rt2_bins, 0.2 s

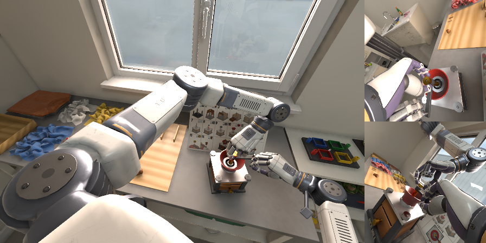R 551 66 184, 1 72 -70, 0 70 72, 2, tips 15 38 124, 21 55 126, 4 55 126, -12 56 122, -27 58 109. L 532 150 216, -1 0 -100, 96 -29 -1, 21, tips 15 -29 124, 24 -63 126, 6 -66 125, -10 -43 56, -22 -42 51. Base. Camera 111 55 750, 53 49 -69, 68 -74 0

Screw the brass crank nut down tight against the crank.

0 128 128 128 128 128 128 249 128 128 128 128 128 128 128 128 128 128 128 128 128 128 128 128 128 128 128 127 206 173 128 131 128 128 124 128 128 126 128 128 129 130 128 128 129 128 128 128
